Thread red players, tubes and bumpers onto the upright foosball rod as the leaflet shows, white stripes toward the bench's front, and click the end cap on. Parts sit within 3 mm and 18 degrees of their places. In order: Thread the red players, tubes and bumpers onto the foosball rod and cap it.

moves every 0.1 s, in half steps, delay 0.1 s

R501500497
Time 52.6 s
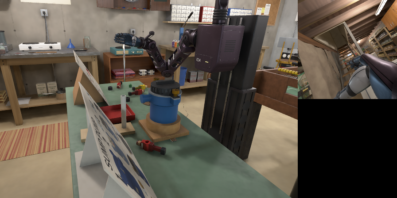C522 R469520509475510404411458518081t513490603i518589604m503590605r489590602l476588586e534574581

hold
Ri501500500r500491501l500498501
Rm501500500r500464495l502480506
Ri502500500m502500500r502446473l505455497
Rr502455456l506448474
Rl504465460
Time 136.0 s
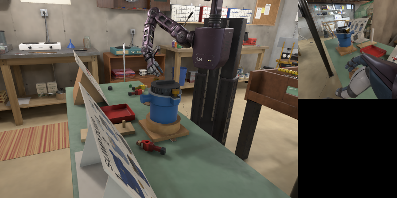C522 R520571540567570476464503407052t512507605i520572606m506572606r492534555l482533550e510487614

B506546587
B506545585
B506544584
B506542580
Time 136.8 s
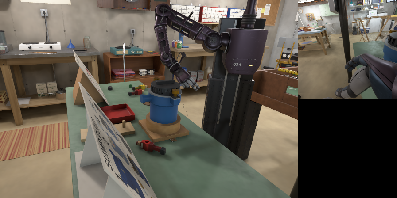C522 R561571482570570510511503401052t512507605i520572606m506572606r492534555l482533550e519487541

B505534564
B505532560
B505529556
B505527551
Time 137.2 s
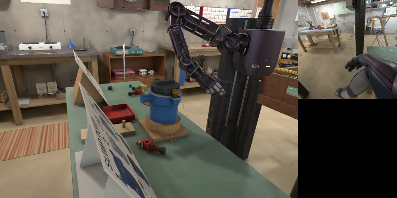C522 R585571465567570523529503404052t512507605i520572606m506572606r492534555l482533550e532487515

B504525546
B504522542
B503519537
B503516531
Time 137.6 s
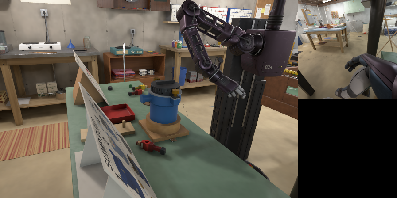C522 R603571457564570532542503409052t512507605i520572606m506572606r492534555l482533550e544487498

B503514526
B502510520
B501507514
B501504508
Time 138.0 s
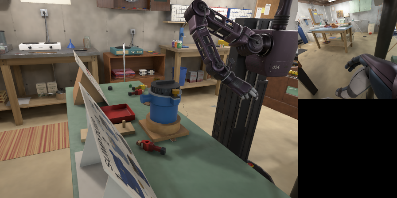C522 R612571453561570536548503412052t512507605i520572606m506572606r492534555l482533550e552487489

B502501504
B507493509
B516483520
B527473533
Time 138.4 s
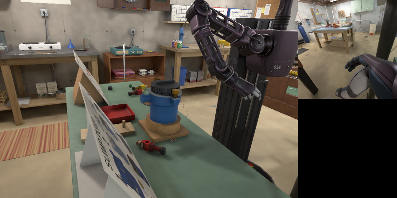C522 R614570451560571537550503414052t512507605i520572606m506572606r492534555l482533550e553487486

B536466542
B542460549
B544458552
B544458553
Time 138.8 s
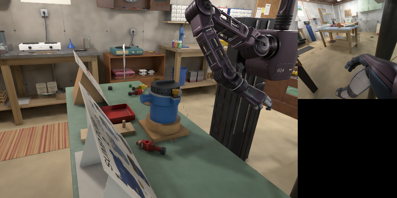C522 R611571426555570545561503421052t512507605i520572606m506572606r492534555l482533550e548487457

B540462548
B533468540
B525476530
B514486517
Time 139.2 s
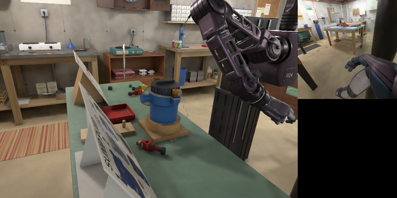C522 R613571401549570552571503429052t512507605i520572606m506572606r492534555l482533550e546487422

hold
hold
hold
hold
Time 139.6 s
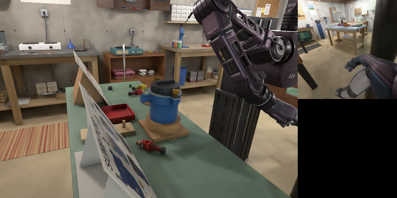C522 R614571398547570553572503431052t512507605i520572606m506572606r492534555l482533550e546487414

hold
hold
hold
hold
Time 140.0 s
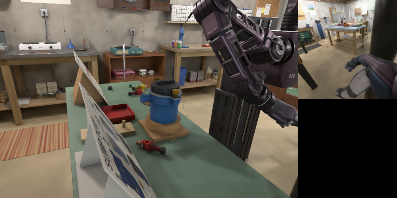C522 R614571398548570553572503431052t512507605i520572606m506572606r492534555l482533550e546487414

R500502500
R490508496494494502500
R468520491483480507500
R440536485473464513500e512496476
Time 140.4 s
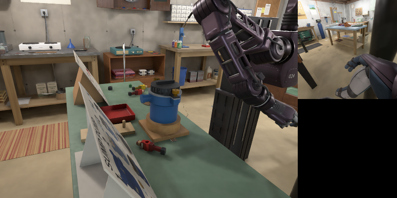C522 R612572397546572552574502433052t512507605i520572606m506572606r492534555l482533550e546487414

R408550481464450519500e518494465
R380558479460434523500e522496457
R350558480460418525500e523502454
R331548486467406524500e525506449
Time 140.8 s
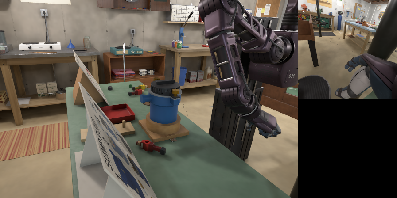C522 R591583393517588544594499465052t512507605i520572606m506572606r492534555l482533550e549487409

R314534488477398522500e527510448
R311514491488396520500e526516447
R319494495500400517500e524520452
R334474495510410513500e522520457
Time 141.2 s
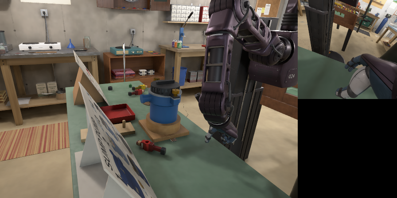C522 R553589390480594528594511532052t512507605i520572606m506572606r492534555l482533550e554489399

R362464495516426509500e517522463
R391462496520440507500e514520471
R424468498517458506500e509516479
R459478499512476504500e506512487
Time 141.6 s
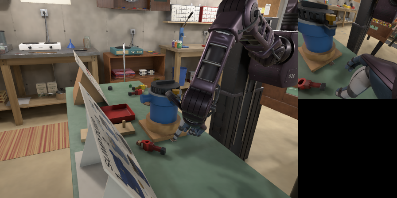C522 R528583389464590524571510570052t512507605i520572606m506572606r492534555l482533550e557492392

R485490500
hold
hold
hold
hold
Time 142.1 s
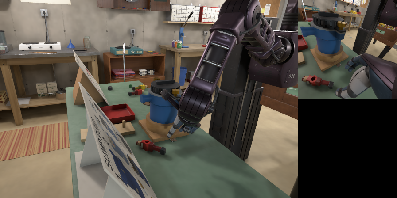C522 R522580389460588525563507578052t512507605i520572606m506572606r492534555l482533550e558493390

hold
R504498499
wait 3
R493508509503494503500
R483518517509490505500
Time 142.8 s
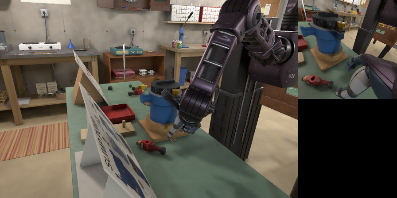C522 R522580388460588525563507578052t512507605i520572606m506572606r492534555l482533550e558493390

R474528527512484508500
R469532530514480509500
R469532530514480509500
R473528528513482510500
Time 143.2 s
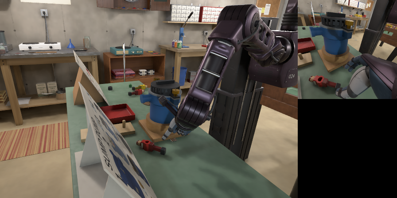C522 R517585393453584527554503584052t512507605i520572606m506572606r492534555l482533550e558498389

R481522523508486510500
R489514515505492507500
R495506509503496503500
hold
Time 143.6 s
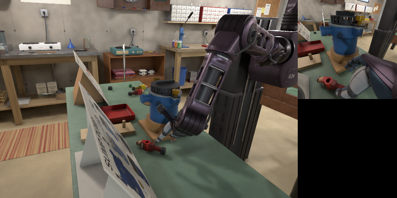C522 R512590397446580527546500589052t512507605i520572606m506572606r492534555l482533550e557503388

hold
hold
R493516505500498500500t500504500i500497500m500495500
R483534511
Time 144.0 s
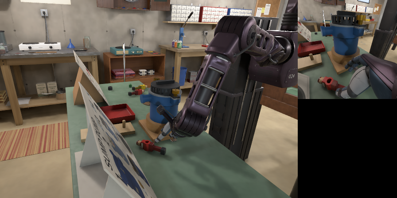C522 R512590398446579528545500589052t512507605i520572606m506572606r492534555l482533550e557503388

R476546516500498500500t500504500i500497500m500495500
R474548517t500504500i500496500m500495500
R478540515498498501500t500504500i500496500m500494500
R483528511t500504500i500495500m500494500
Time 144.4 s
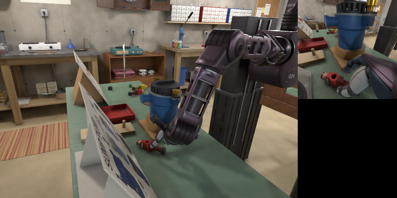C522 R507600400446579527544499590042t513512605i520568606m506565606r492534555l482533550e552512391

R491514506t500504500i500494500m500494500
R499504503t500504500i500494500m500494500
Rt500504500i500493500m500494500
Rt500505500i500493500m500494500
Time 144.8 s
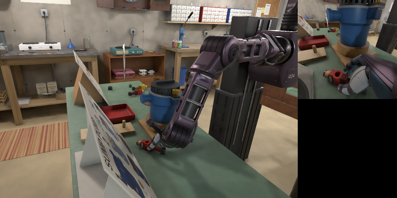C522 R505603402445579526544500590030t513517605i520561606m506558606r492534555l482533550e550516393

Rt500505500i500493500m500494500
Rt500505500i500493500m500494500
Rt500505500i500493500m500494500
Rt500505500i500493500m500494500
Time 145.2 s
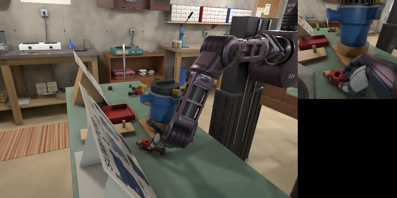C522 R505603401445579526544500590019t513521605i520554606m506552606r492534555l482533550e550516393

Rt500500499i500493499m500499499
Rt500507498i499496498m499496498
Rt501517495i498494497m499493496r500500498l500500498
Rt503525492i498491496m499490495
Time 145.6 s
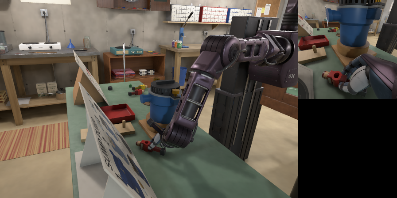C522 R505603401445579526544500590015t512521605i520548606m505549606r492534555l482533550e550516393

Rt503525491i498489496m499489495r500500498l501500498
R503496501r500500498l501501498
R502478499m499488494r500500498
R501454497500498500500i497488495r500500498l500500498
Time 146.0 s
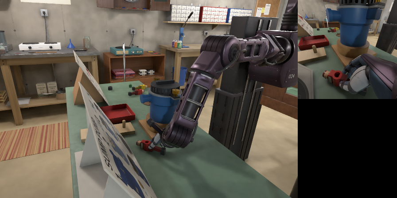C522 R505602401445579526544500590013t513524604i521549606m505549606r492534552l482533547e550516393

R498426490500492500500r500500498l500500498
R492406480500486500500
R484394470499480498500r500500498l500500498
R479390463501476497500
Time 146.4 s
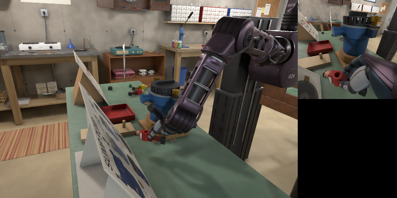C522 R503587398444580522537501593012t513524604i520549606m505549606r492534550l482534545e555504389

R477390458501472497500r500501498l500501498
R475394454501468497500
R474398452499464498500
R471400449499462498500
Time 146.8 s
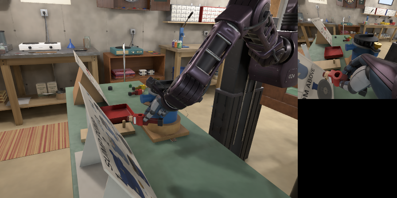C522 R499568390443581512521500598012t513524604i520549606m505549606r492535548l482534543e562490389

R471408449499462498500r500501499
R474416450501460497500
R475424449501458497500
R479432452499458498500
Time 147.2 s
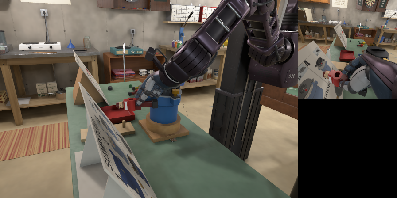C522 R492548378444582495490500599012t513524604i520549606m505549606r492536547l482535543e566480392

R480440456499460498500
R481444458500460500500
R484450459502460499500
R486454458500458500500
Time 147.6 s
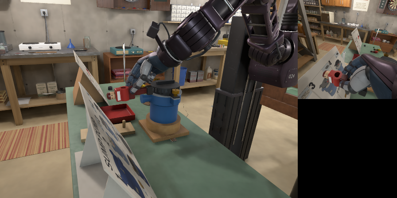C522 R489537370448583481466500594012t513524604i520549606m505549606r492536547l482535543e567474396

R489460461500458500500
R492466464500458500500
R495468465500460500500
R497472465500460500500
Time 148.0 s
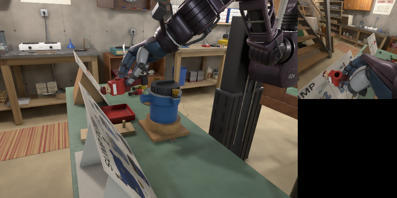C522 R486529360457584466438500578012t513524604i520549606m505549606r492536547l482535543e566471401

R500476468500460500500
R503480469500458500500
R506482472498458501500
R508484471498458501500
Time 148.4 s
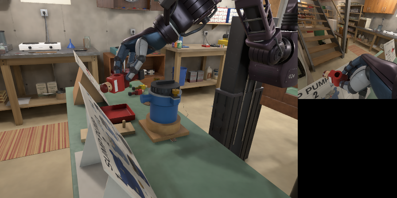C522 R486524353469584456418500558012t513524604i520549606m505549606r492536547l482535543e564469407

R509488475498460501500
R512490476500460500500
R517492478500458500500
R520494479498460501500
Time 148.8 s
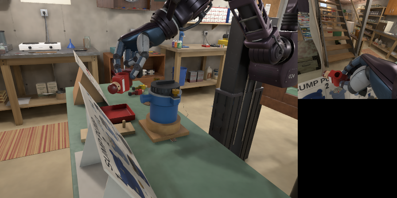C522 R488522348482584449405500532012t513524604i520549606m505549606r492536547l482535543e561469413

R522496480498460501500
R525498481498460501500
R530500484497458499500
R533502485497458499500
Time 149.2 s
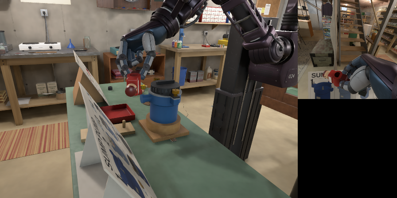C522 R492522343497583445400500504012t513524604i520549606m505549606r492536547l482535543e556470421

R538502487500460500500
R540502488498460501500
R545502488497460499500
R546502490497460499500
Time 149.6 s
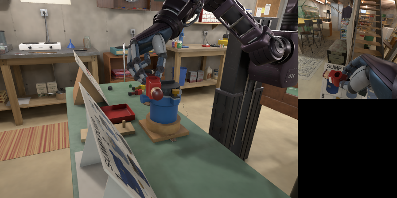C522 R499522341511583445402500480012t513524604i520549606m505549606r492536547l482535543e550475429

R545504493499464498500
R542504496497468499500
R533502497497476499500t502523492l500501500
R525500499500484500500
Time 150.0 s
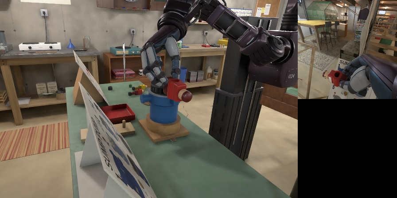C522 R508523340526582449411500454012t513524604i520549606m505549606r492536547l482535543e544482435

hold
R508500499
hold
hold
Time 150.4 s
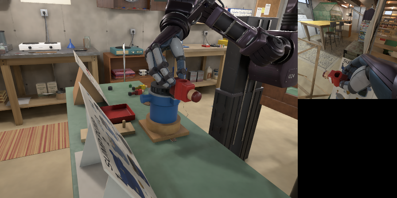C522 R511523340529582450414500450013t512524604i520549606m505549606r492536547l482535543e543484437

hold
B499500500
B496500498
B491500496
B486500494
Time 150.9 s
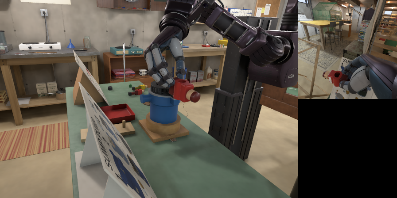C522 R510523340529582451413500450013t512524604i520549606m505549606r492536547l482535543e543484437

B481499492
B476499490
R501498502 B472500488
B468500486
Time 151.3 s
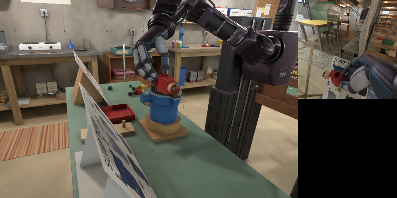C522 R503523350528582450412500452013t512524604i520549606m505549606r492536547l482535543e538484446

B463499484
B459499482
B455500480
B452500479
